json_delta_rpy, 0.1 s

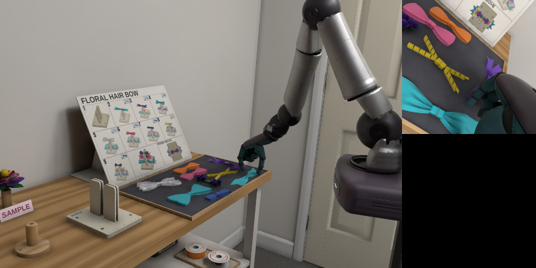R 419 -186 26, 0 0 -100, 95 -30 0, 28, tips 15 17 124, 15 77 125, 6 44 74, -10 40 66, -22 39 60. Base. Camera 246 1155 489, 25 -94 -25, -96 -27 5

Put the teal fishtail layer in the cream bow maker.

{"arm": {"position": {"x": 0.5, "y": 0.1, "z": 0.0}, "grip": 0.30}}
